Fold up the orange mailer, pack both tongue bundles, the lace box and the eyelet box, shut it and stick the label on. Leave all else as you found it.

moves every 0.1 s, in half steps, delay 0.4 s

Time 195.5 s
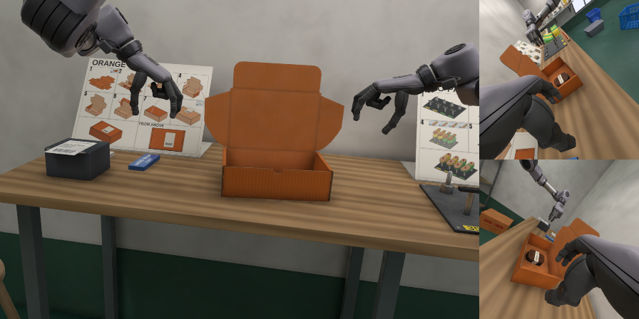C517 R582544489468594511411466530058t515510624i524583625m505583625r489540566l473538559e635505403 L447545497500600500400500499074t515498624i525408626m505409625r489460566l473462559e428493423

L500500500
hold
hold
hold
B500503495
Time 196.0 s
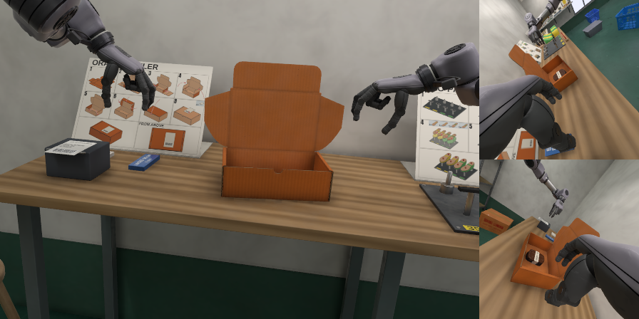C517 R582544489468594511411466530058t515510624i524583625m505583625r489540566l473538559e635505403 L437543497500600500400500499074t515498624i525408626m505409625r489460566l473462559e423489424

B502513481
B505526463
B507535449
B507537446
B506532453
B503520470
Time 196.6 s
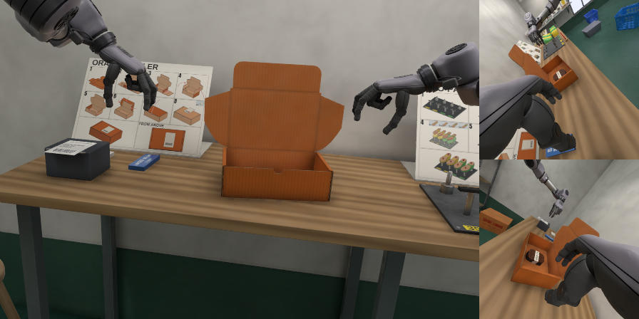C517 R583544487468594512412466533058t515510624i524583625m505583625r489540566l473538559e630505398 L437543501500600500400500503074t515498624i525408626m505409625r489460566l473462559e420489431

hold
hold
hold
hold
hold
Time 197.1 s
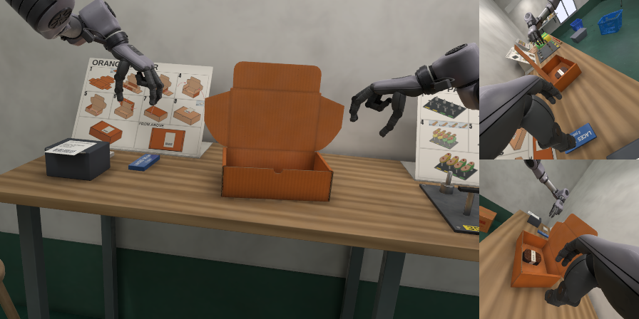C517 R579544483470594517418466546058t515510624i524583625m505583625r489540566l473538559e615505389 L438543519499600500402499518074t515498624i525408626m505409625r489460566l473462559e411489450

hold
hold
R500508500e500508500 L500508500e500508500
R500524500e500524500 L500524500e500524500
R500538500e500538500 L500538500e500538500
R500546500e498544500 L500546500e500544500
